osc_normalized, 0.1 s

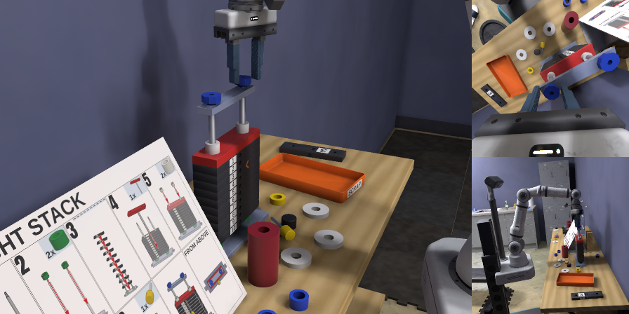R 527 -142 1143, 0 -1 -100, 65 76 0, 42. Camera 347 801 1378, 19 -90 -39, -98 -21 0

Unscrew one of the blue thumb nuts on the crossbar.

[0.000, 0.000, 0.000, -0.001, 0.001, -0.331, 0.23]
